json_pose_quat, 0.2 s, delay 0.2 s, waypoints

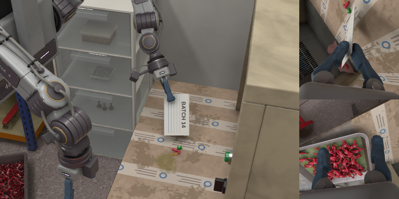R 414 -278 191, 0 0 -100, 0 100 0, 72. L 436 192 109, 59 -42 -69, -33 66 -68, 2. Base. Camera 806 -781 936, -32 71 -63, 91 42 1
{"right": {"position": [0.414, -0.278, 0.191], "rotation": [0.000, 0.000, -1.000, -0.001], "gripper": 0.072}, "left": {"position": [0.436, 0.192, 0.109], "rotation": [0.240, -0.270, 0.879, -0.312], "gripper": 0.002}, "base": [0.000, 0.000, 0.000]}

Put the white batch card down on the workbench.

{"right": {"rotation": [0.000, 0.000, -1.000, 0.000]}, "left": {"position": [0.423, 0.229, 0.056], "rotation": [0.249, -0.267, 0.856, -0.368], "gripper": 0.000}}
